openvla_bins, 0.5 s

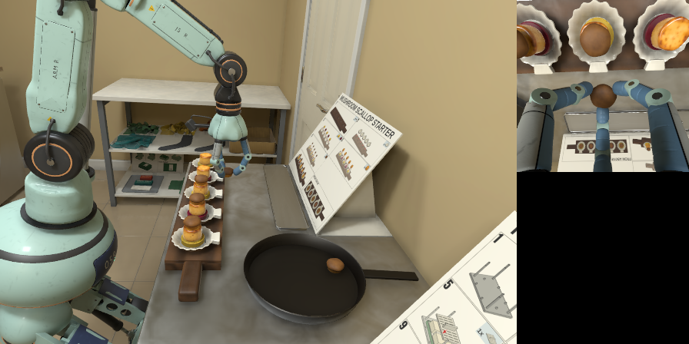R -81 -6 863, -6 91 41, 47 -34 82, 30, tips 0 -23 146, 20 11 146, -20 12 146. Base. Camera 466, 7 -91 -42

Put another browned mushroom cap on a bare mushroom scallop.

94 99 173 128 128 128 28 128 128 128 128 128 128 128 128 128 128 128 128
